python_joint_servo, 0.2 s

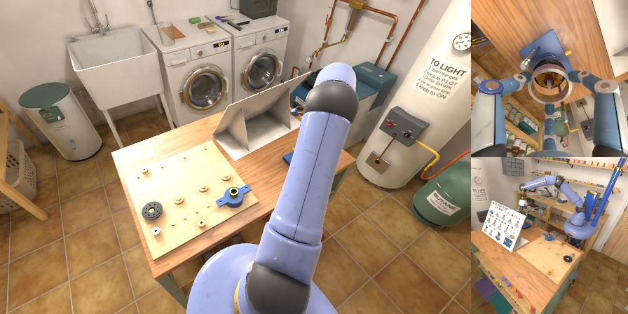R joints 50 47 -1 66 1 66 6, 431 -451 146, 1 0 -100, 54 -84 0, 66, tips 0 -40 146, 36 21 146, -35 21 146. Torso joints 592. Base. Head -29 49. Camera 9 113 754, 58 -32 -75, -48 -88 0
arm.servo_j([0.877, 0.826, -0.015, 1.157, 0.020, 1.156, 0.107])
arm.gripper.move(0.066)
arm.move_thumb(0.000, -0.040, 0.146)
arm.move_index(0.036, 0.021, 0.146)
arm.move_middle(-0.035, 0.021, 0.146)
torso.move(0.592)
base.move(0.000, 0.000, 0.000)
head.move(-0.499, 0.849)

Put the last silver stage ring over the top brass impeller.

arm.servo_j([0.877, 0.834, -0.016, 1.179, 0.021, 1.126, 0.106])
arm.gripper.move(0.051)
arm.move_thumb(0.000, -0.031, 0.145)
arm.move_index(0.023, 0.014, 0.143)
arm.move_middle(-0.023, 0.014, 0.144)
